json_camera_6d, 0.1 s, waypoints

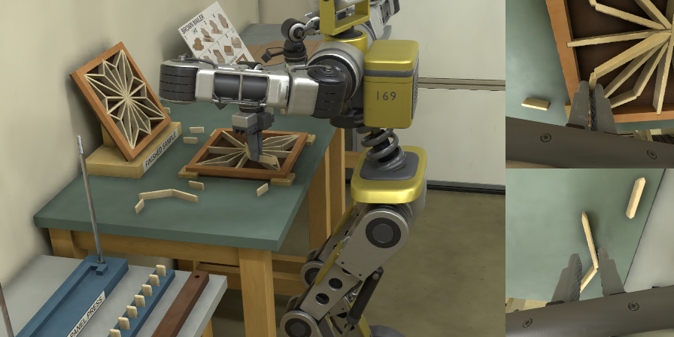R 132 -210 2191, 6 90 43, -9 -42 90, 22. L 10 -34 1826, 9 92 39, 60 -36 72, 5. Base. Camera 815, -6 -90 -43
{"right": {"position": [0.132, -0.210, 2.191], "rotation": [-0.994, 0.097, -0.058, -0.094, -0.424, 0.901], "gripper": 0.022}, "left": {"position": [0.010, -0.034, 1.826], "rotation": [-0.799, -0.172, 0.577, 0.596, -0.362, 0.717], "gripper": 0.005}, "base": [0.000, 0.000, 0.000]}

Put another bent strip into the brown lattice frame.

{"right": {"position": [0.134, -0.206, 2.196], "rotation": [-0.993, 0.099, -0.058, -0.095, -0.427, 0.899], "gripper": 0.022}, "left": {"position": [0.016, -0.030, 1.829], "rotation": [-0.782, -0.183, 0.596, 0.617, -0.364, 0.698], "gripper": 0.000}, "base": [0.001, 0.000, 0.001]}
